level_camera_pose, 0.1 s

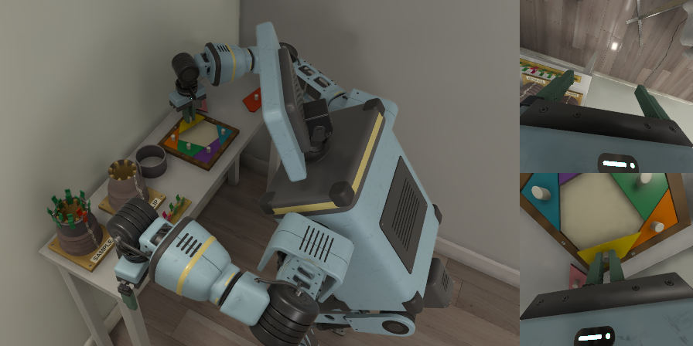R -172 1226 1242, 1 100 0, -77 0 -64, 11. L -185 985 519, 0 100 0, -37 0 -93, 110. Base. Camera 1267, 4 77 64, 100 -5 0
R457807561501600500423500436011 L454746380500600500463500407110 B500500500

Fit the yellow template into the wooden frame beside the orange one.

R457807561500600500423500436000
